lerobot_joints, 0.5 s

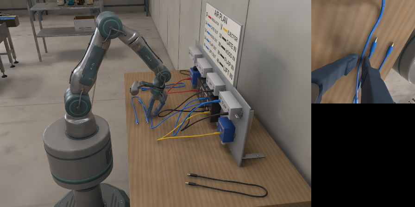R joints -18 22 121 3 53 -84, 386 123 820, -29 -5 -96, -94 -17 29, 16. Torso joints 49. Base. Camera 414 -1222 1663, 0 87 -50, 100 -1 -1
{"j1.pos": -17.6, "j2.pos": 22.4, "j3.pos": 121.1, "j4.pos": 2.9, "j5.pos": 53.4, "j6.pos": -84.5, "grip.pos": 17, "t1.pos": 49.5, "forward.pos": 0.0, "left.pos": 0.0, "turn_left.pos": 0.0}

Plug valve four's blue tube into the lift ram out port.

{"j1.pos": -17.3, "j2.pos": 26.8, "j3.pos": 117.2, "j4.pos": 3.1, "j5.pos": 58.3, "j6.pos": -85.0, "grip.pos": 10, "t1.pos": 49.5, "forward.pos": 0.2, "left.pos": 0.0, "turn_left.pos": 0.0}
